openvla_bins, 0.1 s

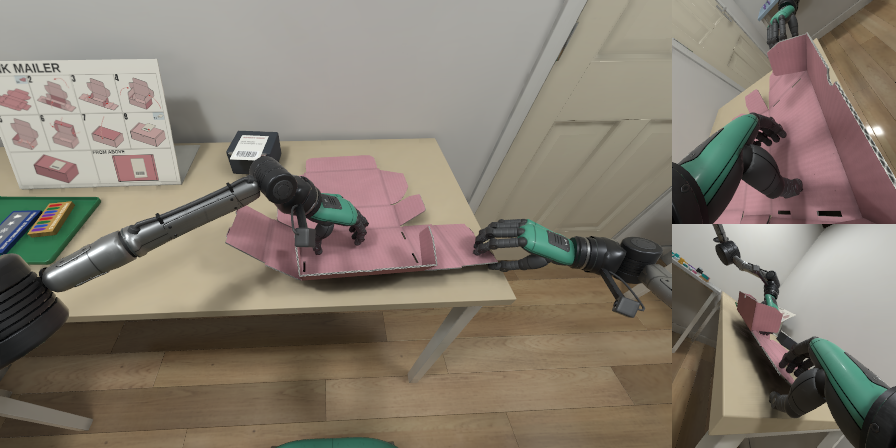R 310 68 583, -63 32 71, -69 -64 -32, 39, tips 16 20 124, 21 74 125, 4 74 125, -12 75 122, -28 77 109. L 5 41 590, -2 63 77, -94 26 -24, 69, tips 15 -5 124, 21 -88 125, 4 -89 125, -12 -89 122, -28 -91 109. Base. Head -2 41. Camera 1290, 0 -67 -74

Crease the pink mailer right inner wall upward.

125 126 128 128 128 128 104 128 128 128 128 128 128 128 128 128 128 128 128 128 128 128 128 133 134 128 128 128 183 128 128 128 128 128 128 128 128 128 128 128 128 128 128 128 128 128 128 128 128
